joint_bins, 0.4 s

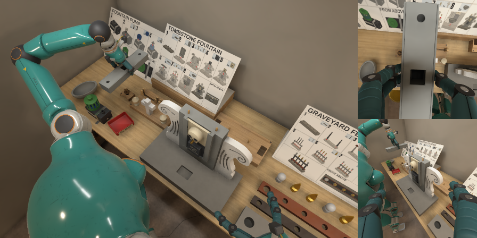R joints 115 129 -82 118 164 -69 31, 331 -296 429, 28 84 -47, 95 -32 0, 126, tips 0 -75 145, 12 74 147, -12 74 147. L joints 117 120 -78 125 -74 94 -39, 343 431 321, 25 7 -97, 34 -94 1, 49, tips 0 35 145, 12 -33 146, -12 -32 147. Torso joints 458. Base. Camera 107 -317 1063, 31 45 -83, 82 -57 0

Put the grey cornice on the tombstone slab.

128 128 128 128 128 128 128 255 128 128 128 128 128 128 128 128 128 139 95 149 121 151 140 105 70 128 128 128 128 128 128 128 128 128 128 128 128 128
